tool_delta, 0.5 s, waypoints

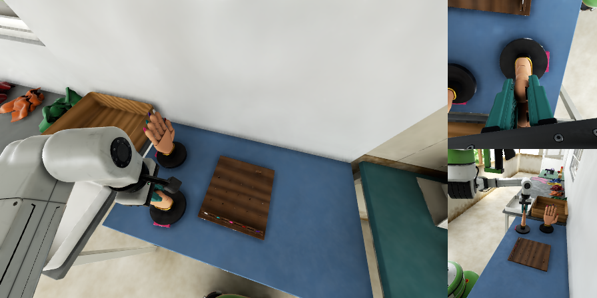R -184 413 107, 0 100 1, -2 1 -100, 19. Base. Head 10 59. Camera 1440, 0 86 52, 100 0 0

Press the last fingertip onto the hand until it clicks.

R500501500499500500515 B500500500 E500500
